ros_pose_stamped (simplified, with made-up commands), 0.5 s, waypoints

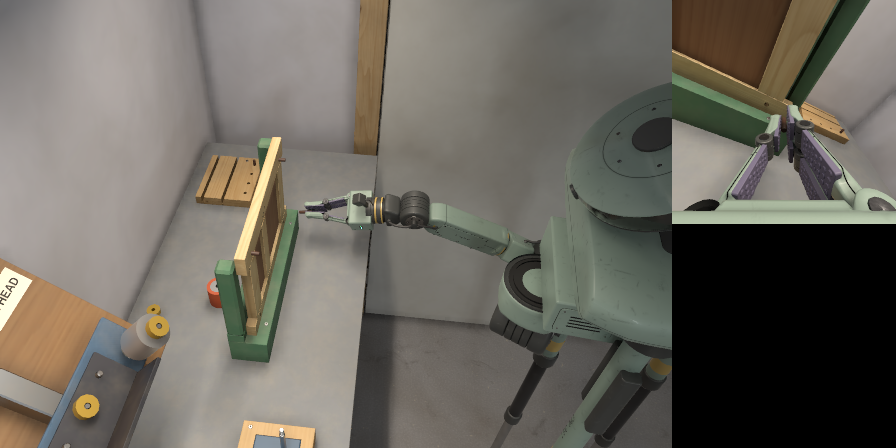R 711 -260 103, 98 7 -17, 14 -89 44, 6. Base. Camera 453 702 1059, 14 -69 -71, -98 -22 1
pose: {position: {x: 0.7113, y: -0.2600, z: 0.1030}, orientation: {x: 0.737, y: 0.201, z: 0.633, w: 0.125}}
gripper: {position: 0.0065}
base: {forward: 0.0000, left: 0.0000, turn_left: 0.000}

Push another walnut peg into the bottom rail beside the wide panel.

pose: {position: {x: 0.7169, y: -0.2309, z: 0.0892}, orientation: {x: 0.676, y: 0.218, z: 0.689, w: 0.143}}
gripper: {position: 0.0000}
base: {forward: 0.0001, left: -0.0001, turn_left: 0.000}
